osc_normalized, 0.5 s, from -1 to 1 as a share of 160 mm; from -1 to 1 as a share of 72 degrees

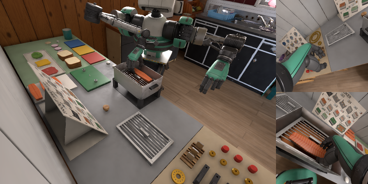R 344 3 135, -2 12 -99, 92 -38 -6, 39, tips 15 19 124, 21 75 125, 4 73 125, -12 70 122, -28 71 109. L 480 401 232, -1 0 -100, -97 26 1, 24, tips 15 -28 125, 23 -67 125, 6 -67 125, -10 -40 66, -21 -40 59. Base. Camera 1096 291 638, -72 -25 -65, -39 92 7

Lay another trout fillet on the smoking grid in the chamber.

[-0.002, 0.001, 0.214, 0.002, 0.004, 0.003, 0.02, 0.002, -0.012, 0.000, 0.000, 0.011, 0.000, 0.000, 0.021, 0.000, 0.000, 0.040, 0.000, 0.000, 0.047, 0.000, 0.000, 0.000, 0.000, 0.000, 0.000, 0.000, 0.51, 0.000, 0.000, 0.000, 0.000, 0.000, 0.000, 0.000, 0.000, 0.000, 0.000, 0.000, 0.000, 0.000, 0.000, 0.000, 0.000, 0.000, 0.000]
